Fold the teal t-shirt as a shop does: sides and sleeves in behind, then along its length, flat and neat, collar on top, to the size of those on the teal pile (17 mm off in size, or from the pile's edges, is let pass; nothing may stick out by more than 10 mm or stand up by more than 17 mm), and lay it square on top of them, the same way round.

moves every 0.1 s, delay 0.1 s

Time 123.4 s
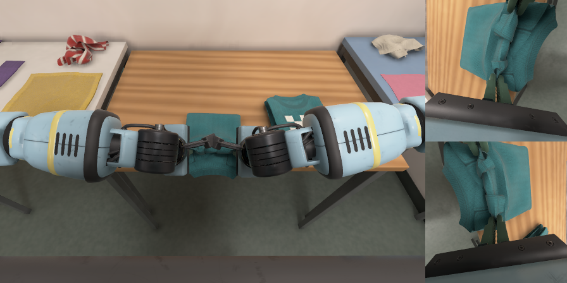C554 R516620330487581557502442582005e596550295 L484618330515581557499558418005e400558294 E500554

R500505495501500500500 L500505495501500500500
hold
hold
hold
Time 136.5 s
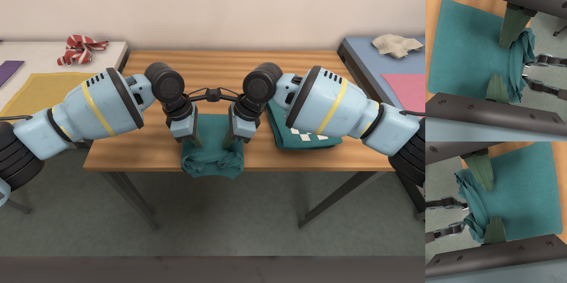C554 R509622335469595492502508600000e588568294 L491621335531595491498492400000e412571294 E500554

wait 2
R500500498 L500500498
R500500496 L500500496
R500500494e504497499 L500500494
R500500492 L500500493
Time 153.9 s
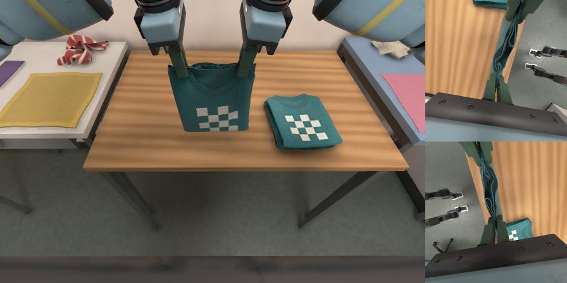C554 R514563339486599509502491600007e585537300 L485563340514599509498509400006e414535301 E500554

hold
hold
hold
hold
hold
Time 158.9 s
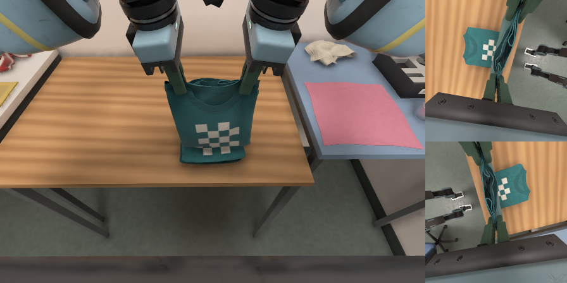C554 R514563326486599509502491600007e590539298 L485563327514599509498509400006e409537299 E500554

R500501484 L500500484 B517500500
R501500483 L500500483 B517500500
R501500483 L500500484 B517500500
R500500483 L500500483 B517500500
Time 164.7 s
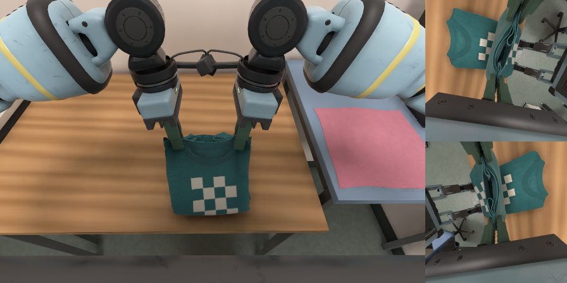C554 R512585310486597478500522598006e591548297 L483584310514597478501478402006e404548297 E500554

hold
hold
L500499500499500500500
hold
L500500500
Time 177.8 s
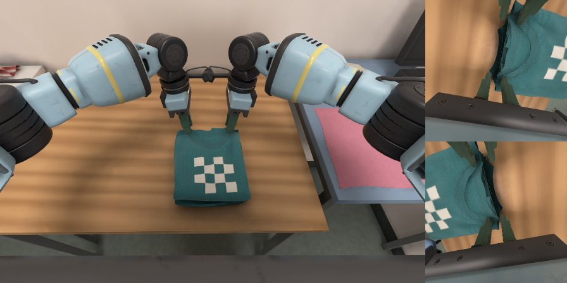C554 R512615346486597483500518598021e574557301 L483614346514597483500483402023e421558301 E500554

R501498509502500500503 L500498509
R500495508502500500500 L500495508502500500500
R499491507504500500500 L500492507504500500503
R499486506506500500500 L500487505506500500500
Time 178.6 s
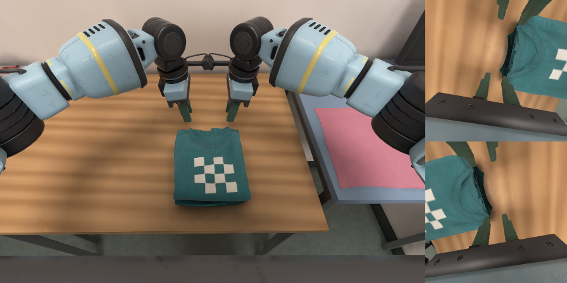C554 R512608352486599495500505600027e576553301 L483606351514599495500495400026e419554301 E500554

R512481491502501500503 L490481493503501501500
R513480488502501500500e523489496 L489481490503501500500
R514483487502501500500e523489495 L488484488502501500503e480491495
R514486485 L488486486
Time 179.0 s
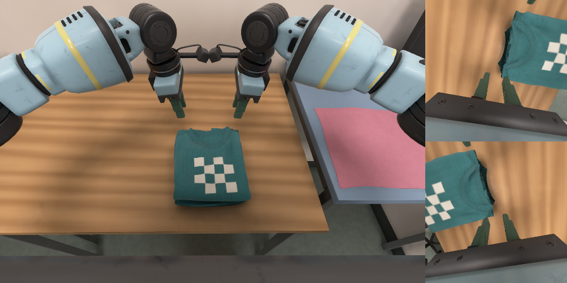C554 R517600348486599499501501600030e584549299 L479599348514599499499499400029e412551300 E500554

R514488483500500500503 L489488485
R514492480500500500500 L488491481
R514492478 L488491479
R514492475 L488492476500500499500
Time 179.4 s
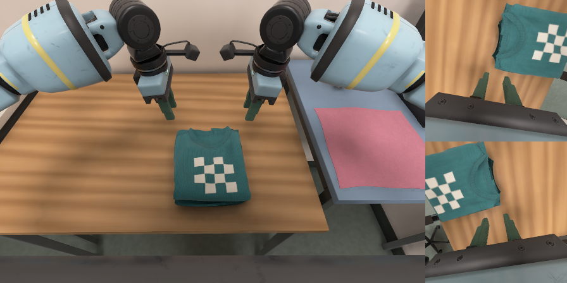C554 R523595341486599501502500600033e594547296 L473593342513599500499500400032e404548297 E500554

R515493473499500500503 L488493474500500499504
R515495472 L488495472
R514497472 L489497472e481497489
R511498476 L491498476
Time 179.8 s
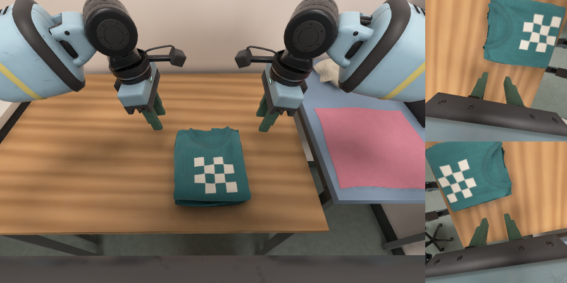C554 R529592330486599501502500600036e604547291 L468590331514599501499501400036e394548292 E500554

R507499483 L494499483
R503500491 L497500491
hold
R500500500
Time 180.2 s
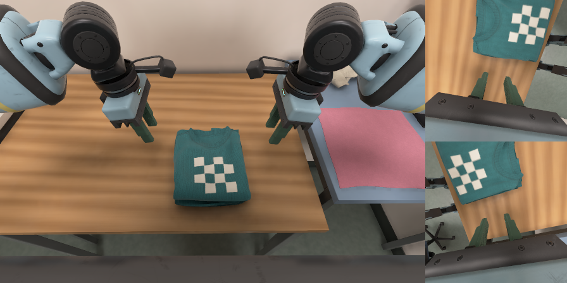C554 R532591322486599500502500600036e609547288 L465590323514599501499501400036e389547289 E500554

hold
hold
R498500498 L502500498
R496500495e499496501 L505500495
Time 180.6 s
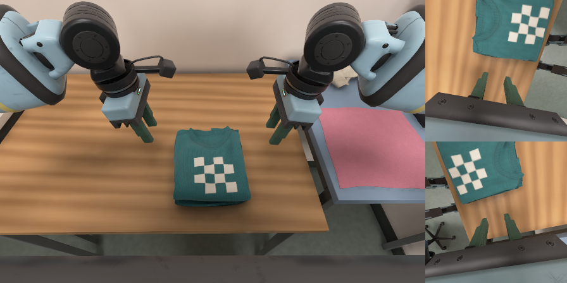C554 R532591322486599500502500600036e609547288 L465590323514599500499500400036e389547289 E500554

R492501490 L509500490
R489501486500500500497 L512501486500500500497
R486503482 L515503482
R484504481500500500495 L517504480
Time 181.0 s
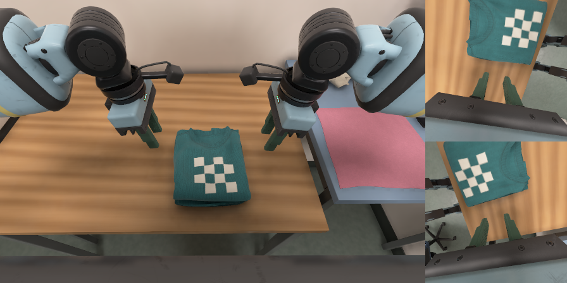C554 R528591317486599500502500600033e608546289 L469590318514599500499500400033e390548290 E500554

R483505480 L518505480
R484506480 L517506480500500500495
R485508481 L516507481
R486510483500500500496 L514509482
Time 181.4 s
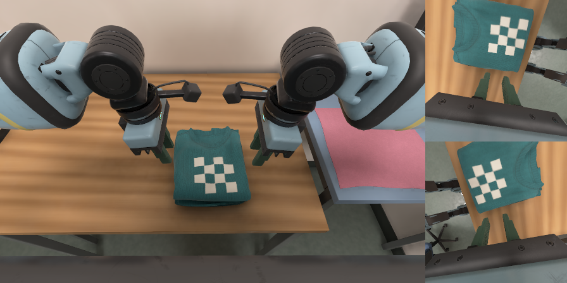C554 R521594308486599501502500600030e605548291 L477593309514599500499501400028e394549292 E500554

R487511485 L512511484
R489512486 L511512486499500500496e508503504
R491513488 L508512489
R492515490 L506514490
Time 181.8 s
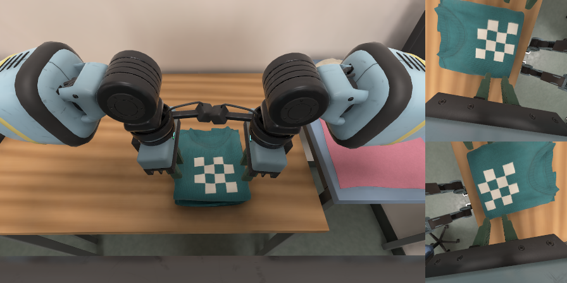C554 R516598302486599501502499600026e601551293 L482597303514599500499500400024e398551294 E500554

R494519492 L504520492
R496523495e497511499 L503524494
R497524497e498510499 L502524496
R499522499 L501522498
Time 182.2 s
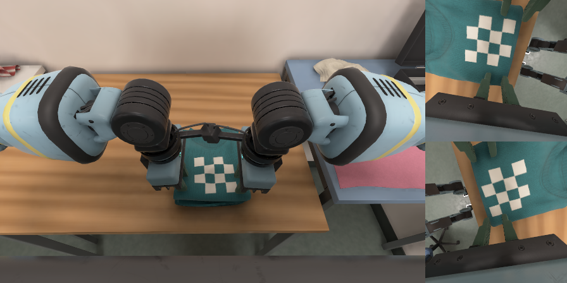C554 R513607299486599501502500600026e599555293 L483606299514599500499500400024e399556294 E500554

R500518499 L499519499
R500515500 L499515500
R500511500500500500497 L500511500
R500507500 L500507500
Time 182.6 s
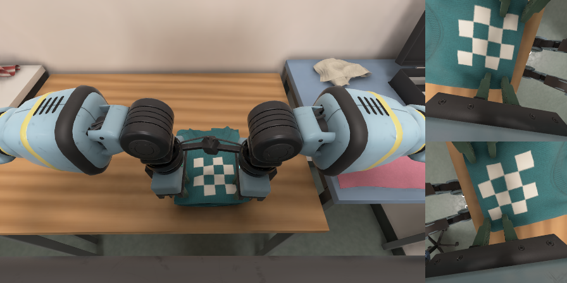C554 R513615299486599501502499600026e599559292 L483613299514599500499500400024e399560292 E500554

hold
L499505500
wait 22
R501500500 L500502500
R501496500 L499498500
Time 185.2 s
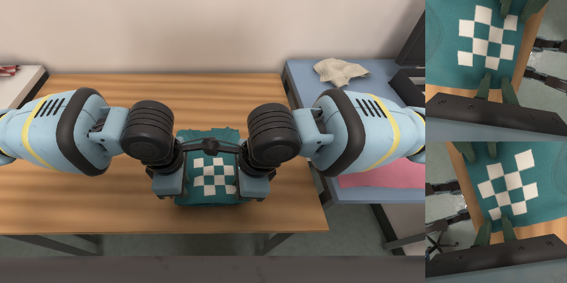C554 R513615299486599501501499600023e598560292 L484613299514599500499500400023e399561292 E500554

R501490500 L499492500
R501485501500500500503 L498486501500500500503
R503482501 L498482501500500500503
R504481502500500500508 L497481502500500500508
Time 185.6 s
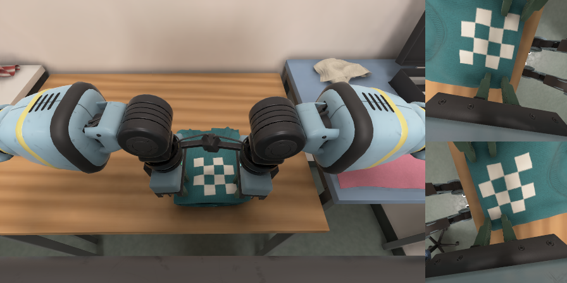C554 R514611299486599501501500600025e599558292 L483610299514599500499500400026e398559292 E500554

R506482503 L495482504
R508484505499500500508 L492484505500500500508
R511485507 L490485507
R513486509500500500507 L488486509500500500506
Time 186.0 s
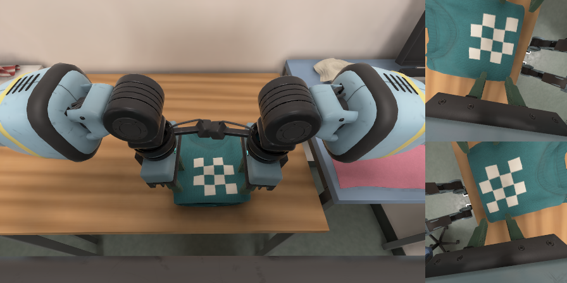C554 R516603300486599500502500600041e601554292 L481602301514599500499500400042e396555292 E500554

R514488510 L487488511
R513491510 L487490511
R511494508 L489494508
R507497506 L493496505
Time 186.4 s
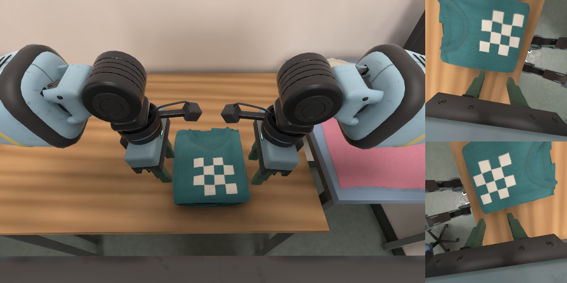C554 R521598303486599500502500600048e606551290 L476597304514599500499500400048e392552291 E500554

R504499503 L497498503
R501500500500500500503 L499500501500500500503
Re500496500
hold
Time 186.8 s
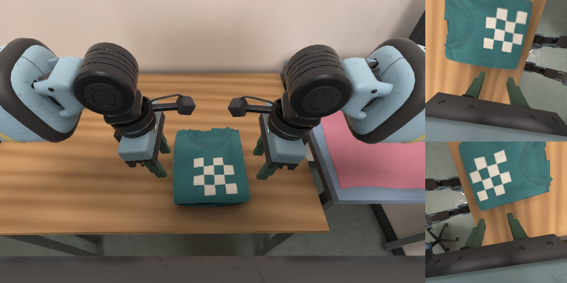C554 R524597306486599500502500600049e607550289 L474596306514599500499500400051e391551290 E500554

L500500500
hold
hold
R496500501 L502501501500500500497
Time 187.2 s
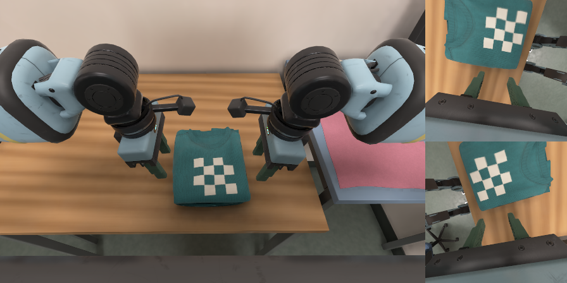C554 R524597305486599500502500600051e608549289 L473596306514599500499500400051e391551290 E500554

R491500502500500501494 L504502501500500499500
R483501502500500502500 L507503502500500498496
R477502503500500502490 L509505503500500497491
R474504503500500503500 L511508503500500496500
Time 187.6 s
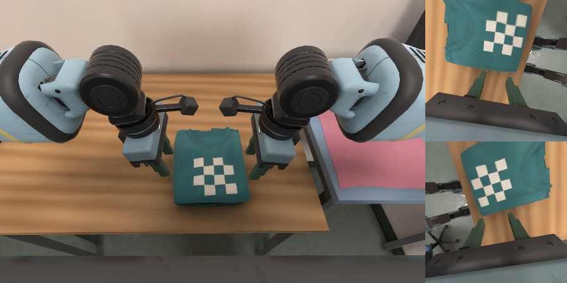C554 R520598306484599500502500600051e605550291 L475597307516599500499500400044e392552290 E500554

R473505503500500504485 L511510503500500495494e501505500
R474507503500500504500 L510510503500500495500
R476509503500500504490 L508511502500500496497
R480511502500500504500 L507513501500500497500
